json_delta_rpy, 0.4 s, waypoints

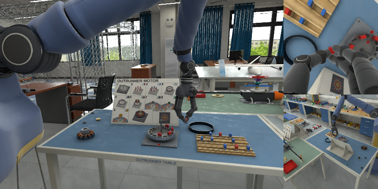R 453 -763 92, -8 4 -100, -33 94 6, 0, tips 0 -10 176, 15 13 179, -15 5 176. Base. Camera -493 -601 441, 97 6 -23, 6 -100 -4

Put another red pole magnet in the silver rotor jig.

{"arm": {"position": {"x": 23.9, "y": 111.5, "z": 0.0}, "rotation": {"roll": 1.8, "pitch": 2.4, "yaw": 38.0}, "thumb": {"thumb_x": 0.0, "thumb_y": 8.4, "thumb_z": -3.8}, "index": {"index_x": 0.0, "index_y": -11.1, "index_z": -4.1}, "middle": {"middle_x": 0.0, "middle_y": -1.3, "middle_z": -0.6}}, "base": {"forward": 0.2, "left": 0.5, "turn_left": 0.0}}
